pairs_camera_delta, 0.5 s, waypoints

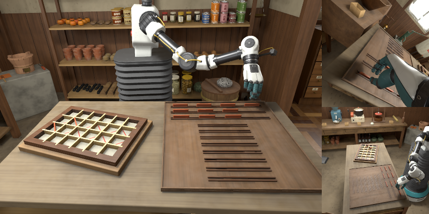R 416 -54 1001, 3 87 50, -4 50 -87, 13, tips 15 31 125, 21 60 125, 4 59 125, -9 38 59, -21 38 55. Base. Camera 531, -3 -87 -50

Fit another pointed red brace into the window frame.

position x=+7 y=+34 z=+20 grip=-1 thumb thumb_x=+1 thumb_y=+0 thumb_z=+0 index index_x=-1 index_y=+0 index_z=+0 middle middle_x=+0 middle_y=+0 middle_z=-1 ring ring_x=+0 ring_y=+0 ring_z=+0 little little_x=+1 little_y=+0 little_z=+0 | base forward=+0 left=+0 turn_left=+0.0
